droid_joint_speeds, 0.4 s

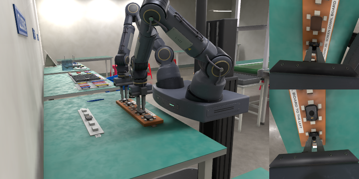R joints 30 24 14 135 -60 29 -53, 298 -282 47, 0 0 -100, 100 1 0, 13. L joints -18 56 30 118 -63 46 9, 295 -40 47, 0 0 -100, -100 -1 0, 13. Torso joints 528. Base. Camera 693 865 388, -36 -90 -24, -92 38 -4

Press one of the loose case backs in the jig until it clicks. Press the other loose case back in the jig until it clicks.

[-0.01, 0.03, -0.03, 0.00, -0.05, -0.03, 0.03, 0.88, 0.00, 0.03, -0.03, 0.00, -0.03, -0.02, 0.01, 0.88, 0.000, 0.000, 0.000, 0.000]
